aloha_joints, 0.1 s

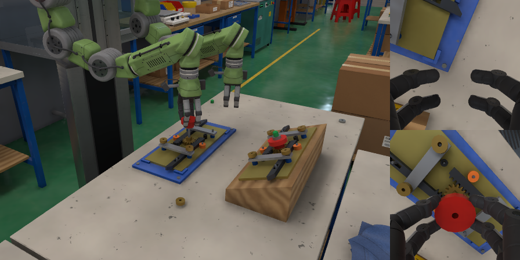R joints -31 7 49 58 117 151 -6, 487 47 108, 0 0 -100, -90 43 0, 36, tips 19 -26 146, 18 26 146, -18 27 146, -18 -26 146. L joints 9 -19 73 58 59 -146 0, 477 261 99, 0 0 -100, -65 76 0, 36, tips 19 26 131, 18 -26 130, -18 -26 130, -18 26 131. Torso joints 714. Base. Camera 1292 -614 598, -68 58 -45, 65 76 0
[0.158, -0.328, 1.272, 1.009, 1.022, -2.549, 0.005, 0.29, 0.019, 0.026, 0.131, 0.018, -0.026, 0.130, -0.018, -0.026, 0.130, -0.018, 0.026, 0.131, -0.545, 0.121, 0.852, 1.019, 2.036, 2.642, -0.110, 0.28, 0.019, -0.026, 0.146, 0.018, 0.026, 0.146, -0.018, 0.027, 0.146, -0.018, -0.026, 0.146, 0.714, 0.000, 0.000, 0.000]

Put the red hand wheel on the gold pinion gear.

[0.158, -0.328, 1.272, 1.009, 1.022, -2.549, 0.005, 0.28, 0.019, 0.026, 0.131, 0.018, -0.026, 0.130, -0.018, -0.026, 0.130, -0.018, 0.026, 0.130, -0.544, 0.119, 0.845, 1.023, 2.044, 2.633, -0.112, 0.17, 0.019, -0.014, 0.143, 0.018, 0.009, 0.141, -0.018, 0.009, 0.141, -0.018, -0.009, 0.141, 0.714, 0.000, 0.000, 0.001]
